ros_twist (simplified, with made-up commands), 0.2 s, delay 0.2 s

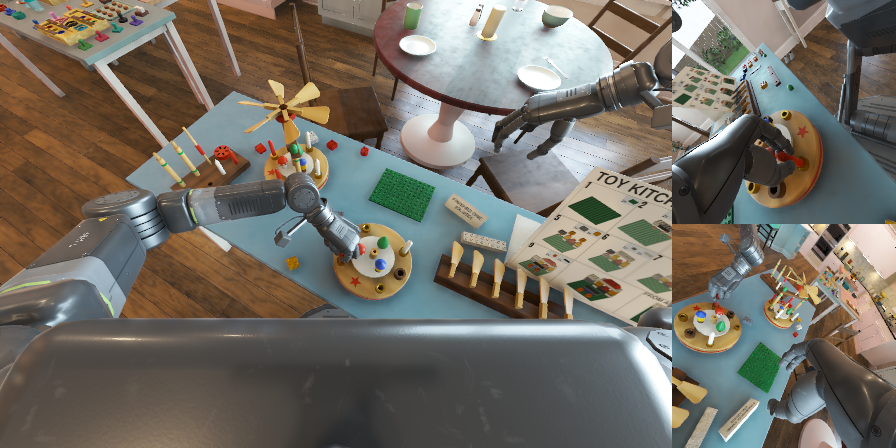R 432 -380 331, 0 0 -100, 42 91 0, 51, tips 15 14 124, 24 79 125, 6 80 125, -10 40 66, -21 39 60. L 284 -15 99, 1 -3 -100, 52 86 -2, 6, tips 16 -35 124, 24 -55 126, 6 -56 125, -10 -43 56, -22 -41 51. Base. Head 0 62. Camera 56 -2 706, 47 0 -88, 0 -100 0

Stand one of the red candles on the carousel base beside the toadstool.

right_twist: {linear: {x: 0.000, y: 0.000, z: 0.000}, angular: {x: 0.00, y: 0.00, z: 0.00}}
right_gripper: {position: 0.051}
right_thumb: {thumb_x: 0.000, thumb_y: 0.000, thumb_z: 0.000}
right_index: {index_x: 0.000, index_y: 0.000, index_z: 0.000}
right_middle: {middle_x: 0.000, middle_y: 0.000, middle_z: 0.000}
right_ring: {ring_x: 0.000, ring_y: 0.000, ring_z: 0.000}
right_little: {little_x: 0.000, little_y: 0.000, little_z: 0.000}
left_twist: {linear: {x: 0.000, y: 0.000, z: 0.000}, angular: {x: 0.00, y: 0.00, z: 0.00}}
left_gripper: {position: 0.013}
left_thumb: {thumb_x: 0.000, thumb_y: 0.010, thumb_z: 0.000}
left_index: {index_x: 0.000, index_y: -0.015, index_z: 0.000}
left_middle: {middle_x: 0.000, middle_y: -0.006, middle_z: 0.000}
left_ring: {ring_x: 0.000, ring_y: 0.000, ring_z: 0.000}
left_little: {little_x: 0.000, little_y: 0.000, little_z: 0.000}
cmd_vel: {linear: {x: 0.000, y: 0.000}, angular: {z: 0.00}}
head: {pan: 0.00, tilt: 0.00}
